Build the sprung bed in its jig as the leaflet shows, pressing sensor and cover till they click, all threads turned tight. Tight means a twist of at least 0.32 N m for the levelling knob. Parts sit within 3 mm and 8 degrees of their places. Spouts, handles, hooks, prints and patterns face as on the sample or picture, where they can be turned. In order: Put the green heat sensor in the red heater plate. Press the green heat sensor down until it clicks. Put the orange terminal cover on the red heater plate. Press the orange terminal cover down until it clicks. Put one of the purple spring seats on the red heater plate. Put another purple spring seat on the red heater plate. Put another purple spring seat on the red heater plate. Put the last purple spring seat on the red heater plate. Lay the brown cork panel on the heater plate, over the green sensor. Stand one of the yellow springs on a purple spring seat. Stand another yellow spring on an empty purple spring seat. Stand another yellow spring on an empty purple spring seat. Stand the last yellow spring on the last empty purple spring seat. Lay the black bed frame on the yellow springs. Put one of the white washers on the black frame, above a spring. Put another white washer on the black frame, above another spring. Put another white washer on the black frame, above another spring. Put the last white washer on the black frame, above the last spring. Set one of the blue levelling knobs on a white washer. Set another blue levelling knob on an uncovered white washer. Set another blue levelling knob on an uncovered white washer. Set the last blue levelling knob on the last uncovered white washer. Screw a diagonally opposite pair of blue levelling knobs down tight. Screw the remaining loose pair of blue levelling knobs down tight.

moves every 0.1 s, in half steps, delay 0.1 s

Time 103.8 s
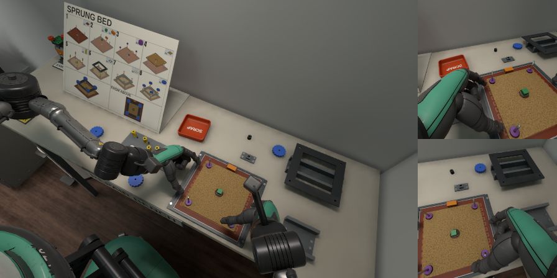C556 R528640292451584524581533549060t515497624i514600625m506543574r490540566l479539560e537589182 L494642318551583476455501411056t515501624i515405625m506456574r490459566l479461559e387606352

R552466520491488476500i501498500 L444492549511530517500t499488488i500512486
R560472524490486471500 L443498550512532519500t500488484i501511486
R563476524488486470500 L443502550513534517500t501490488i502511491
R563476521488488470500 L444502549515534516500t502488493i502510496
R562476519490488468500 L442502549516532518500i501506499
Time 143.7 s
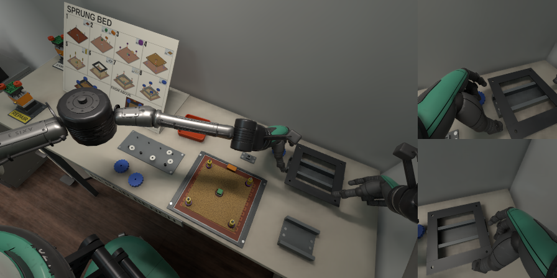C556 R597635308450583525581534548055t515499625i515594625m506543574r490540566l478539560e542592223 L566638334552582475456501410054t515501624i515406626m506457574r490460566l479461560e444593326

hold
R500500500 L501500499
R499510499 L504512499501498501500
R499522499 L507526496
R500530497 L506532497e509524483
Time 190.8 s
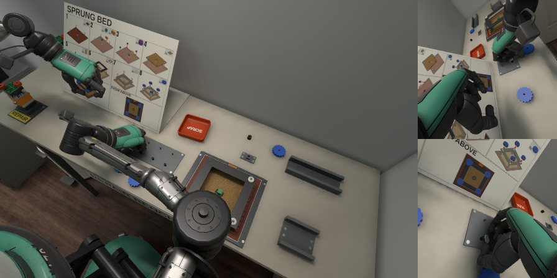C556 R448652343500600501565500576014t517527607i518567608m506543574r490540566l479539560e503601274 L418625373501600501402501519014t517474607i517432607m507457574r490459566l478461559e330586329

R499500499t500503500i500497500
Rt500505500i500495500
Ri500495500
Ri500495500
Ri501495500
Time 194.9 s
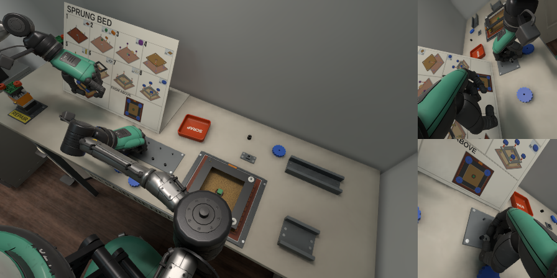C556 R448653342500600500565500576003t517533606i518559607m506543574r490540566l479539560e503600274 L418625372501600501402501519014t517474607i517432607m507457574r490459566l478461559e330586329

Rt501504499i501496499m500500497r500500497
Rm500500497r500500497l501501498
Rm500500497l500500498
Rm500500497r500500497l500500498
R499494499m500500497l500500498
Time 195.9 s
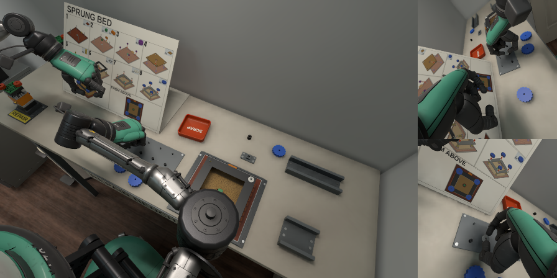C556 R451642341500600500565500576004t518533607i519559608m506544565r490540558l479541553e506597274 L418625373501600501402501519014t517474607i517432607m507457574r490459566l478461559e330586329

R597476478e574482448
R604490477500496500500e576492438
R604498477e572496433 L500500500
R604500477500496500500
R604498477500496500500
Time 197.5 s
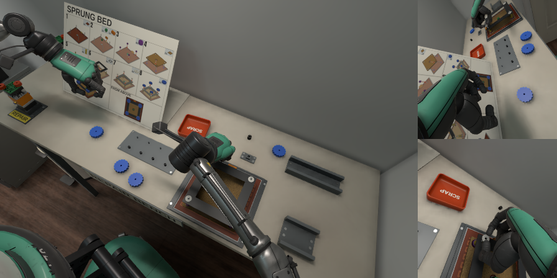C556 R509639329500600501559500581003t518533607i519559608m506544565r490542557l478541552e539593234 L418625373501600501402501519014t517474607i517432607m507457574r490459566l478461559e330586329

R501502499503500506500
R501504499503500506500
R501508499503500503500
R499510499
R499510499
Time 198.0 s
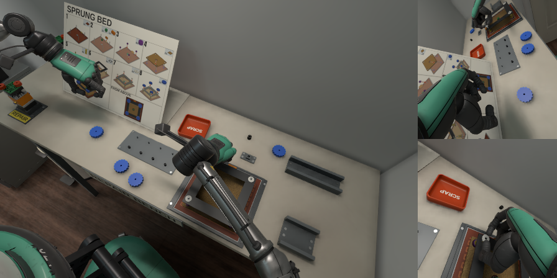C556 R509641329497600503559500581003t518533607i519559608m506544565r490542557l478541552e540594232 L418625373501600501402501519014t517474607i517432607m507457574r490459566l478461559e330586329

R500508500
R500508500
R500508500
hold
hold
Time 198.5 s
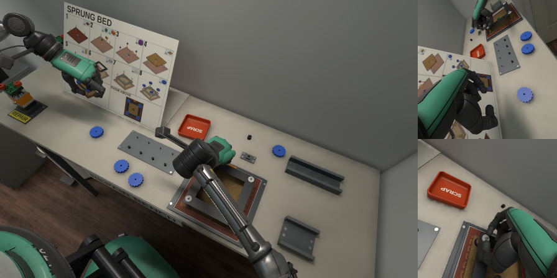C556 R509643329497600503559500581003t518533607i519559608m506544565r490542557l478541552e539596232 L418625373501600501402501519014t517474607i517432607m507457574r490459566l478461559e330586329

hold
Rt500502499i500498499
Rt499500500i500499500
Rt500499500i500501500
Rt500498500i500502500
Rt501497500i500503500
Rt500493500i499508500m500499504r500499504l500500502
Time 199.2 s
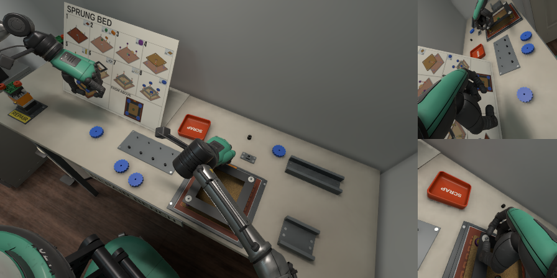C556 R509643329497600503559500581005t517532607i519560608m506544565r490542557l478541552e539596232 L418625373501600501402501519014t517474607i517432607m507457574r490459566l478461559e330586329

Rt500495500m500500506l501498505
Rm500500506l500499504
Rm500500505r500500502
Rm500500504r500500502l500500502
R500492500r500500502
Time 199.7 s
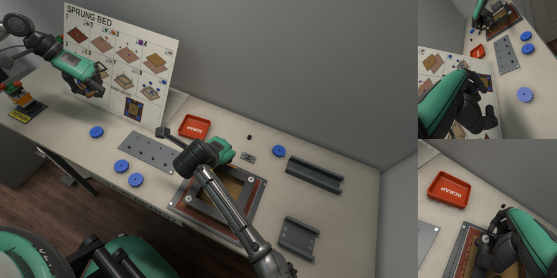C556 R509643329497600503559500581014t518526607i518567608m506544572r490541562l478540556e539596232 L418625373501600501402501519014t517474607i517432607m507457574r490459566l478461559e330586329

R500480500r500500502
R500462500r500500502l500500501
R501448499l500500501
R500448500
R499458499r500499501
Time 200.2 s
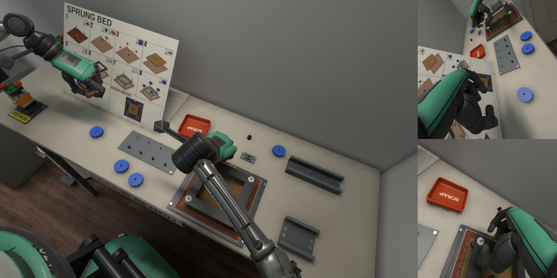C556 R509636329497600503559499581015t518526607i518568608m506544574r490541565l478540558e540593232 L418625373501600501402501519014t517474607i517432607m507457574r490459566l478461559e330586329

R500474500l501499501
R500490500r500499501e500488500
R500498500
hold
hold
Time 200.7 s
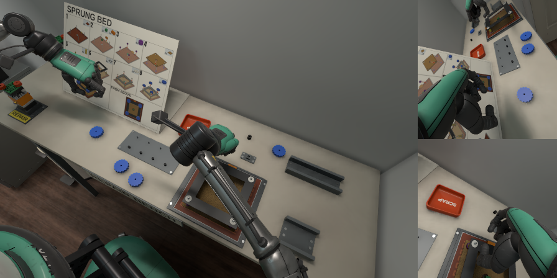C556 R509630329497600503559500581015t518526607i518568608m506544574r490540566l479539560e540590233 L418624373501600501402501519014t517474607i517432607m507457574r490459566l478461559e330585329

hold
hold
R503498500
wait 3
Rt500500501i499501502m500500501
Rt500494509i499509511m499501512
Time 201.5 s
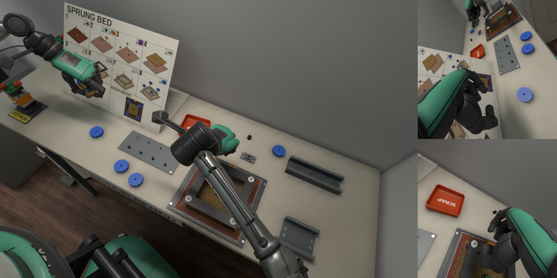C556 R509630329497600503559500581015t518526607i518568608m506544574r490540566l479539560e540590233 L418625373501600501402501519014t517474607i517432607m507457574r490459566l478461559e330585329

Rt500481517i501523517m498509532
Rt499469515i505532513m499538546
Rt500469506i505524504m501559536
Rt498481500i505510500m502545517
Ri503505499m502527502
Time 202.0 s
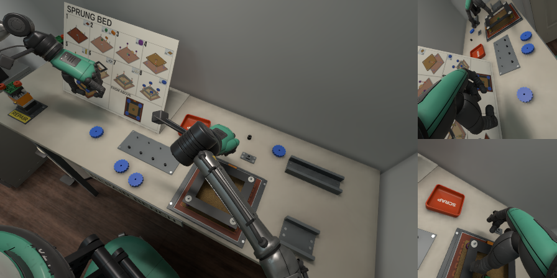C556 R509630329497600503559500581088t517493624i521602625m505589625r490540566l479539560e540590233 L418625373501600501402501519014t517474607i517432607m507457574r490459566l478461559e330585329

Rt498497499m500511499
hold
hold
hold
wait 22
R514504503t500509502i500497501m500496501
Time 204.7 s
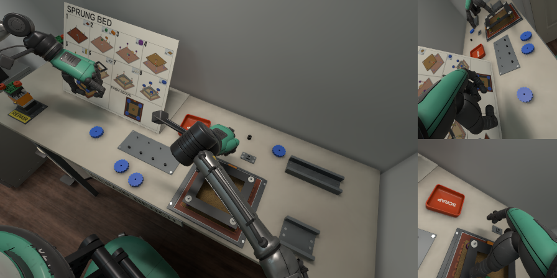C556 R509630329497600503559500581096t515487623i524605624m506607625r490540566l479539560e540590233 L418625373501600501402501519014t517474607i517432607m507457574r490459566l478461559e330585329

R532508508t500515502i500491501m500490501
R555512515t500517501i500488501m500488500
R573516520499500499500t500512500i500489500m500489500
R585520524t500511500i500490500m500489500
R592520526499500499500t500507500i500490500m500488500
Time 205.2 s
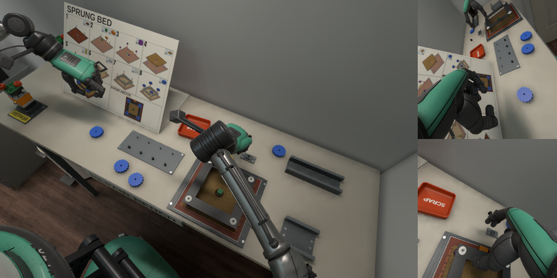C556 R520632332497600502559500581073t515505624i523592626m506594625r490540566l479539560e540591231 L418625373501600501402501519014t517474607i517432607m507457574r490459566l478461559e330585329

R594520525t500507500i500501500m501500500
R592520526t500508500i500501500m500500499r500501498l500500498e498500507
R594522528500500497500t499500500i500497500m500496500r500501500l500500501
R594520528t500498500i500498500m500495500l500500501
R585518524i500498499m500495500r500500501l500500501
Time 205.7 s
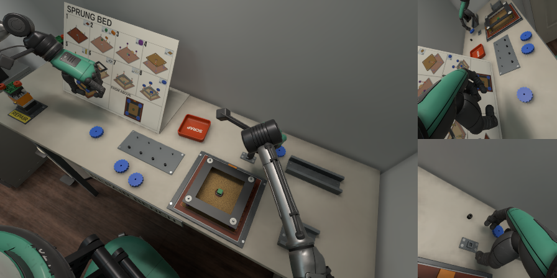C556 R545638339498600501558501581055t515516625i523586626m506586625r490541565l479539559e540593232 L418625373501600501402500519014t517474607i517432607m507457574r490459566l478461559e330586329

R577516521i500497500m500498500
R559514516500500497500i500496500
R538510511t500504500i500499500m500498500l500500499
R517504506t500499500i500499500m501500500l501500500
R504500502t500499500m500501500
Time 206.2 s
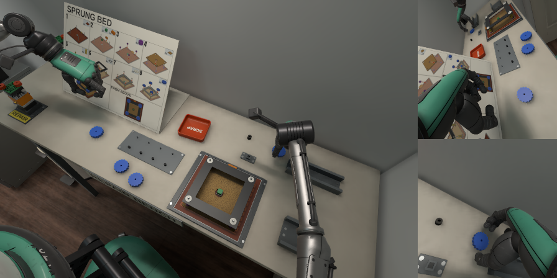C556 R563642344499600500558500581053t515513624i523582626m506581625r490541566l478539560e537594239 L418625373501600501402500519014t517474607i517432607m507457574r490459566l478461559e330586329

R500498500m500501500
hold
R500500500
R500512500
R500526500
R500530500
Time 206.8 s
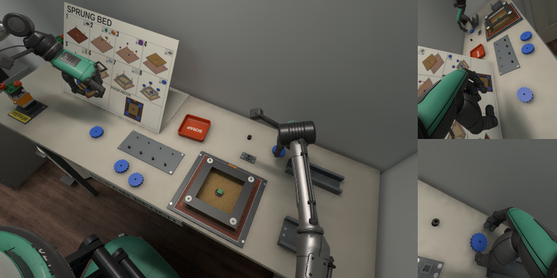C556 R564643344500600501558500581054t515513624i523581626m506582625r490541566l479539560e537595239 L418625373501600501402501519014t517474607i517432607m507457574r490459566l478461559e330586329

R500524500
R500514500
hold
hold
Rt500503500i500497500m500497500
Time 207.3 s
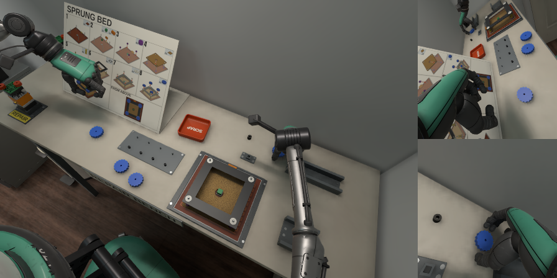C556 R564648344500600501558500581054t515513624i523581626m506582625r490541566l479539560e536597239 L418625373501600501402501519014t517474607i517432607m507457574r490459566l478461559e330586329

Rt500505500i500495500m500495500
Rm500495500
Rt500504500i500494500m500495500
Rt500504500i500494500m500495500
Rt500504500i500494500m500495500
Rt500504500i500494500m500495500
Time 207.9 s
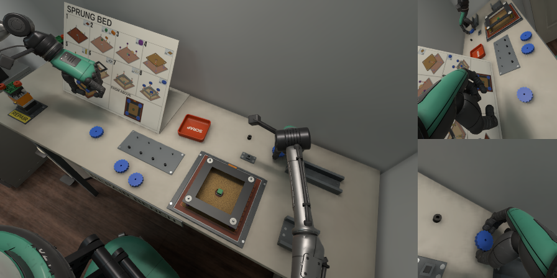C556 R564648344500600501558500581040t515518625i523573626m506574625r490541566l479539560e536597239 L418625373501600501402501519014t517474607i517432607m507457574r490459566l478461559e330586329

Rt500499500i500499500m500495500
Rt500504499i500497499m500499499
Rt501511498i500496499m500498499r500500498l500500498
Rt501517497i499493498m500496498r500500497l500500497
Rm500494498
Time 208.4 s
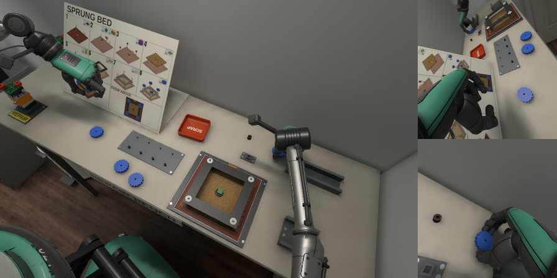C556 R564648344500600501558500581036t515519624i524570626m506571625r490541566l479539559e536597239 L418625373501600501402501519014t517474607i517432607m507457574r490459566l478461559e330586329

Rt501515497i499491498m500493498r500500497l501500497
Rr500500497
Rl501501498
Rr500500497l500500498
hold
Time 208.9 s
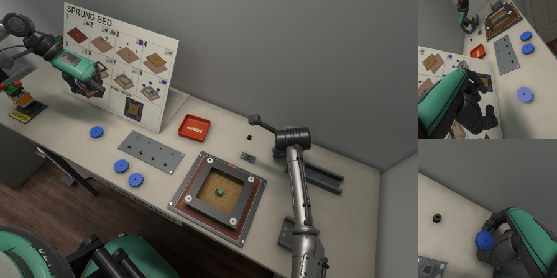C556 R564648344500600501558500581035t515521624i524570625m507571625r490540561l480540555e536597239 L418625373501600501402501519014t517474607i517432607m507457574r490459566l478461559e330586329

R500496500r500501497l500500498
R500482500
R497462497e506480495
R489440488t502515497r499501498l500501499e511470482
R477430475e515470469
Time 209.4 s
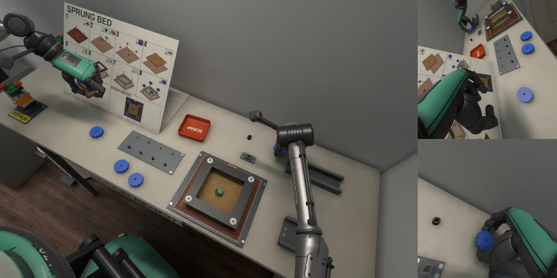C556 R563643344500600501558500581035t515521624i524570625m507571625r491541558l479540552e537595239 L418625373501600501402500519014t517474607i517432607m507457574r490459566l478461559e330586329

R455440454e520478448
R437466435m499493498r500501499l500501499e522486433
R429486424
R428496422
R429502427
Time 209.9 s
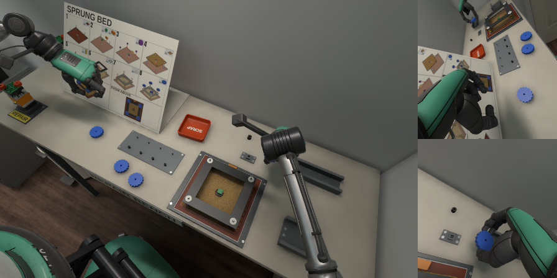C556 R549633329500600501558499581035t515521624i524570625m506571625r490543556l478541551e542590225 L418625373501600501402501519014t517474607i517432607m507457574r490459566l478461559e330586329

R436504434
R451508450499500501500
R470508468
R485506484
hold
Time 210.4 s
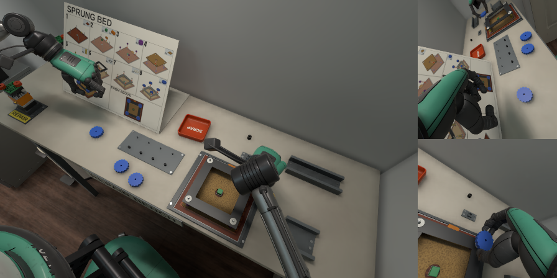C556 R536634316500600501559499581035t515521624i524570625m506571625r490543556l478541551e543591212 L418625373501600501402501519014t517474607i517432607m507457574r490459566l478461559e330586329

hold
hold
R500500500
R500504500
R500508500499500499500
R501510499
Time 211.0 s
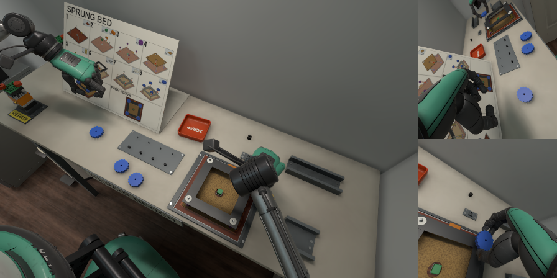C556 R536635316500600501559500581035t515521624i524570625m506571625r490543556l478541551e543591211 L418625373501600501402501519014t517474607i517432607m507457574r490459566l478461559e330586329

R500510500
R500510500
R500510500
hold
hold
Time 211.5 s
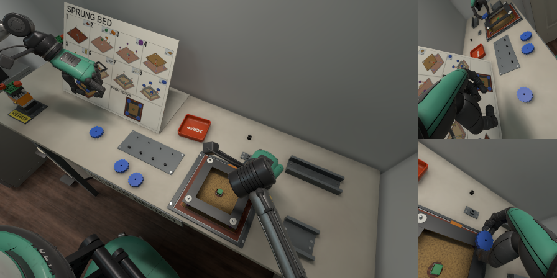C556 R536638316500600500559500581035t515521624i524570625m506571625r490543556l478541551e543592212 L418625373501600501402501519014t517474607i517432607m507457574r490459566l478461559e330586329

R500500500
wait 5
Lt500500501i500499502
Lt501505508i500493510m499499510
Lt501518516i500479517m498488532
Lt501529516i502469514m499459547
Lt498530508i506473505m500446537
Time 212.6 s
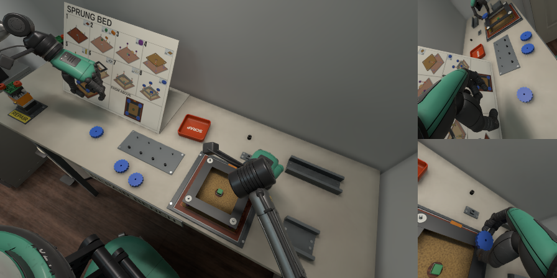C556 R536637316500600500559500581035t515521624i524570625m506571625r490543556l478541551e543592212 L418625373501600501402501519037t518485620i517416623m505452598r490459566l478461559e330586329

Lt497521500i506486499m502452517
Lt497510498i505495499m502473502
Li502496499
hold
hold
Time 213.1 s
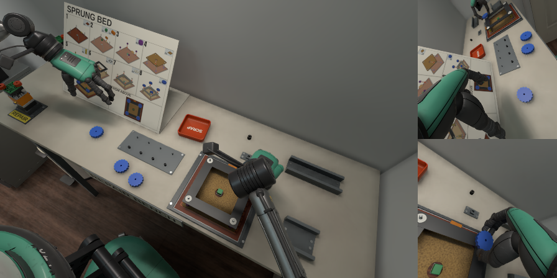C556 R536637316500600500559500581035t515521624i524570625m506571625r490543556l478541551e543592212 L418625373501600501402501519096t515512623i524394624m507394625r490459566l478461559e330586329

Rt500508498i499496499m500496499
Rt500501500i500499500m500499500
Rt500499500i500501500m500501500
Rt500499500i500502500m500502500
Rt500499500i500502500m500502500
Rt500498500i500503500m500503500
Rt500493500i500509500m500508500r500498502l500499502
Rr500498506l500498505
Rt500496500r500500505l500499504
Rm500502500r500500503
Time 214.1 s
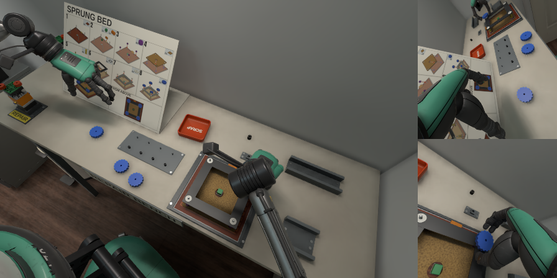C556 R536638316500600500559500581051t515513624i524579626m506579625r490541558l478540553e543593212 L418625373501600501402501519096t515512623i524394624m507394625r490459566l478461559e330586329

Rr500500502l501500502
Rr500500502
R501492499r500500502l500500502 L503500494500502500500t500495501i500505501m500506500
R504478499500496500500r500500502l500500502 L509504486500508500500t500490501i500511501m500511500
R510472496500488500500r500500502 L518508472500516500500t500487501i500511500m500513500
R520478489500478500500r500500502l500500502 L529512457500524500500t500487500i500508499m500513500
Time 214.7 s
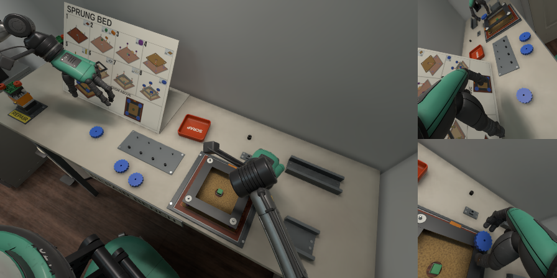C556 R537636315500600500558500582054t515512624i524581625m506581625r490541564l478540558e543592211 L419625371501600501402501521092t515507624i523401626m507400625r490459566l478461559e330586330

R529486484500468500500 L537514446500530500500t500488500i500508499m500512500
R532490481501462501500r500499501l501500501 L542516442500534500500t500493500i500505500m500506500
R532490481501462501500 L542518439500536500500t500494500i500504500r500500499
R532488484500462500500 L543518438500536500500t500498500m500501500r499500500
R532488484500462500500 L543518438499536499500t500497500i500505500m500504500
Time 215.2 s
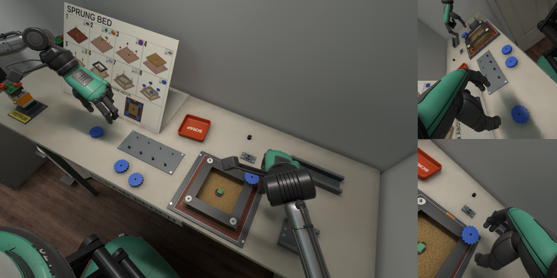C556 R544632312500600500533500595054t515512624i524581625m506581625r490540566l479540560e543591203 L429629358500600501412500547062t515491624i523413625m507415625r490459566l478461559e335585335

R532490484500462500500 L542520439499536499500i500505500r500500501
R533490483500462500500 L542518439500536500500t500496500i500502500m500502500r501500500
R532490481500460500500 L543518438500536500500t500499500i500501500m500501500
R533490483500460500500 L543518438500536500500t500497500i500502500m500502500e551498535
R532490484500460500500 L541518438500536500500t500501500i500501500m500501500e555496533
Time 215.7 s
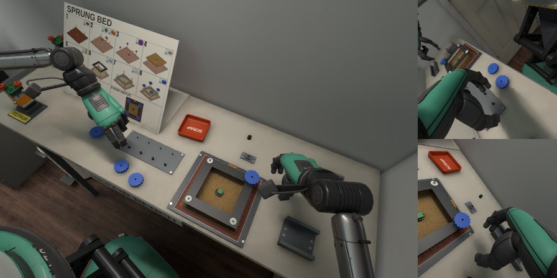C556 R552629307500600501498499600054t515512624i524581625m506581625r490540566l479540560e543591200 L440634341501600501432500573054t515487624i523417625m507418625r491460566l478461559e345585343

R530488486500462500500 L542518439500536500500r499500500e564496534
R529490484500464500500 L542518439499536499500m500499500
R526492487500470500500 L540518441499536499500
R517494489500478500500 L538516443500532500500
R510496493500486500500 L532514452500528500500
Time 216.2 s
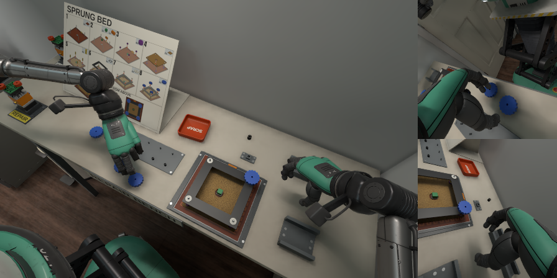C556 R560626304499600501465499594054t515512624i524581625m506581625r490540566l479540560e543591204 L451639325501600501460500592054t515488624i523419625m507419625r490460566l478461559e362585352

L524508464500520500500
R500498500 L514506479499512499500
L506502492
hold
hold
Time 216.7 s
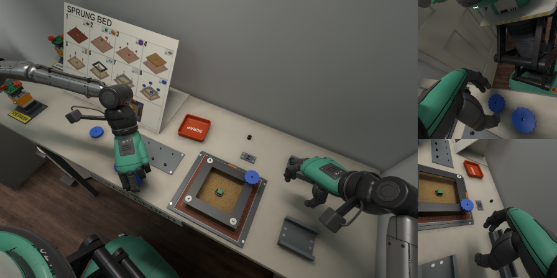C556 R562626303499600501460499591054t515512624i524581625m506581625r490540566l479540560e543591205 L457642317501600500476500597054t515488624i523419625m507419625r490460566l478461559e373587354

hold
L500514500501500501500
L499526499
L497530500e503504500
L497526500
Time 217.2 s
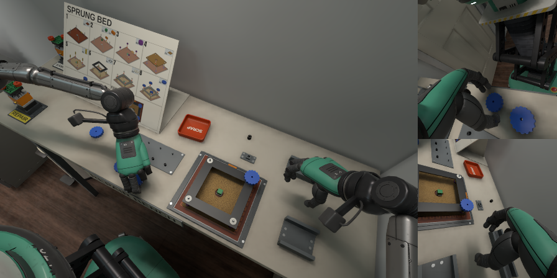C556 R561626303499600501460499592054t515512624i524581625m506581625r490540566l479540560e543591205 L457645317500600501476499597054t515488624i523419625m507419625r490460566l478461559e373588354

L500514500
hold
L500500500
Lt500497500i500503500m500503500
Lt500495500i500505500m500505500
Lt500495500
Lt500496500i500505500m500505500
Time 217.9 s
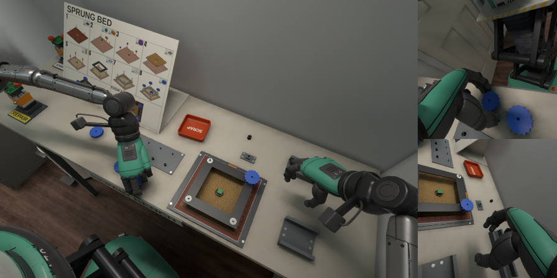C556 R561626303499600501460499592054t515512624i524581625m506581625r490540566l479540560e543591205 L457648317500600501476499597049t515486624i523421625m507421625r490460566l478461559e373588354

Lt500496500i500505500m500505500
Lt500496500i500505500m500505500
Lt500496500i500505500m500505500
Lt500501500i500505500m500505500
Lt500497500i500501500m500501500
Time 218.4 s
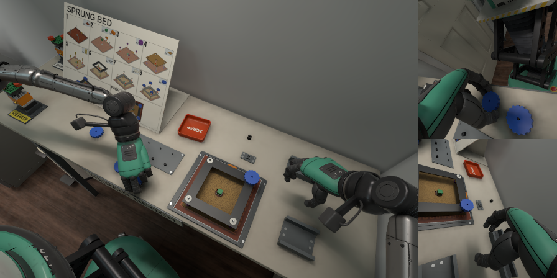C556 R561626303499600501460499592054t515512624i524581625m506581625r490540566l479540560e543591205 L457648317500600501476499597038t515481625i523428626m506428625r490460566l478461559e373588354

Lt500490498i500502499m500502499r500500498l501500498
Lt501483497i500504499m500504498r500500497
Li499506499l501500497
Li499508498m499508497r500500497
Li499509498r500500497l501500498
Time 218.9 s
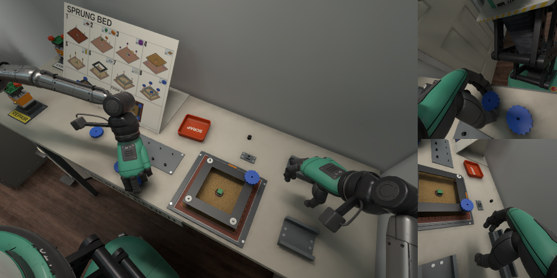C556 R561626303499600501460499592054t515512624i524581625m506581625r490540566l479540560e543591205 L457648317500600501476499597035t515479624i524428626m507428625r490460563l479461557e373588354

Lm500508498l500500498
Lt501486497r500500497l500500498
hold
L500496500r500499497l500499498
L500480500
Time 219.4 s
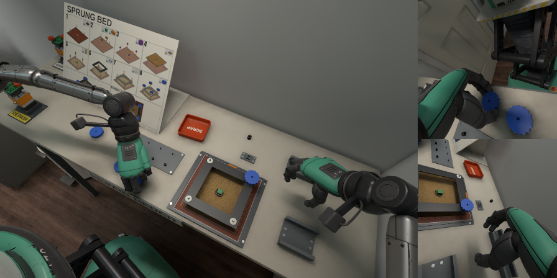C556 R561626303499600501460499592054t515512624i524581625m506581625r490540566l479540560e543591205 L457648317500600501476499597035t515479624i524429625m507429625r490460559l479461554e373588354

L501460499
L512436495i499507499r500499498l500499498
L525420488e523468504
L553428475
L579450465t502485497r500498499l500499500
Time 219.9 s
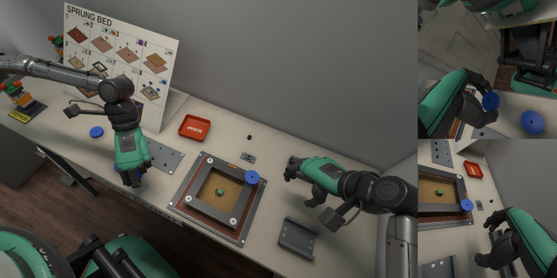C556 R561626303499600501460499592054t515512624i524581625m506581625r490540566l479540560e543591205 L460634315501600501475499597035t515479624i524429625m507429625r490459556l478459551e375584355

L598476458
L602492457e612490492
L601500456500500500500e610490483
L601500456e607494474
L602500454e603500467
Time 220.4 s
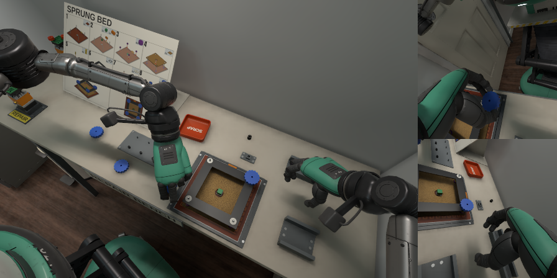C556 R562626303499600501460499592054t515512624i524581625m506581625r490540566l479540560e543591205 L486629304499600501476499597035t516479624i524429626m507429625r490457556l478458551e402580353

L602502454e601498459
L604502456
L602502457
L595508458501500499500
L583516464e576510435
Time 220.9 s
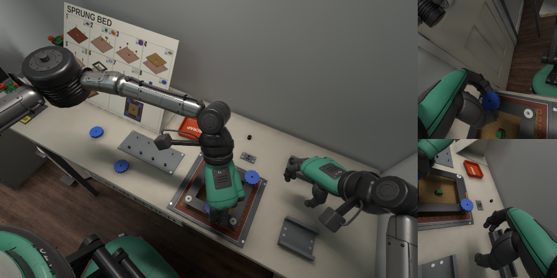C556 R562626303499600501460499592054t515512624i524581625m506581625r490540566l479540560e543591205 L513629292499600500476499597035t516479624i524429626m507429625r490457556l478458551e429581341

L557524477e547510454
L530528488
L510520499
L501506501
hold
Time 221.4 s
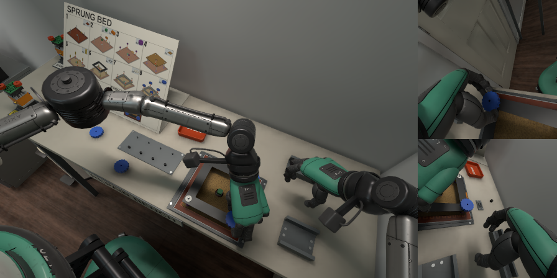C556 R562626303499600501460499592054t515512624i524581625m506581625r490540566l479540560e543591205 L524634287499600501476499597035t516479624i524429626m507429625r490457556l478458551e441584330

hold
L500500500
L501502499497500500500
L503504500496500498500
L500506500
L500508500
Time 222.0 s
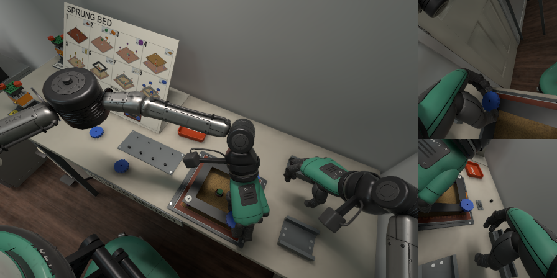C556 R562626303499600501460499592054t515512624i524581625m506581625r490540566l479540560e543591205 L524635287500600499476501597035t516479624i524429626m507429625r490457556l478458551e441585330

L500510500
L500510500
hold
L500500500
hold
